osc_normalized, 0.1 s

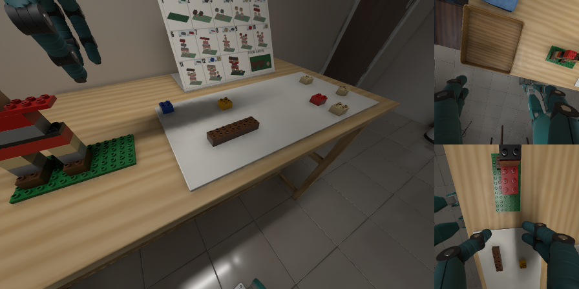R 449 -43 942, 1 0 -100, 97 -23 1, 51, tips 0 -34 145, 12 34 146, -12 34 147. L 441 400 1125, 1 0 -100, 0 -100 0, 126, tips 0 75 145, 12 -74 147, -12 -74 147. Base. Head -39 46. Camera 169 -51 1000, 54 -44 -72, -63 -78 0

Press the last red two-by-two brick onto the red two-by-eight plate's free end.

[-0.044, -0.138, -0.023, 0.000, 0.000, 0.000, 0.19, 0.000, 0.000, 0.000, 0.000, 0.000, 0.000, 0.000, 0.000, 0.000, 0.000, 0.000, 0.000, 0.000, 0.000, 0.000, -1.00, 0.000, 0.000, 0.000, 0.000, 0.000, 0.000, 0.000, 0.000, 0.000, 0.000, 0.000, 0.000, 0.000, 0.000]
